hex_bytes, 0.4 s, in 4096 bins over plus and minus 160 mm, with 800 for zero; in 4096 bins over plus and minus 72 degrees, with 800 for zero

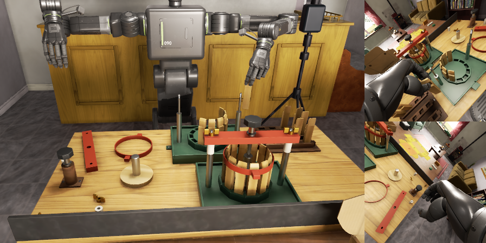R -436 297 1033, 0 100 0, 32 0 -95, 30, tips 15 24 124, 21 69 125, 4 69 125, -12 70 122, -28 72 109. L 278 399 1117, -20 98 4, 24 1 97, 3, tips 15 -36 124, 24 -54 126, 6 -55 125, -10 -42 56, -22 -42 51. Base. Camera 674, 0 46 89, 100 0 0

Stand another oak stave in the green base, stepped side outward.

7F7805805800800800B04800800800800800800800800800800800800800800800CA96E66F27DC80E8D8FFF800800800800800800800800800800800800800800800800800800
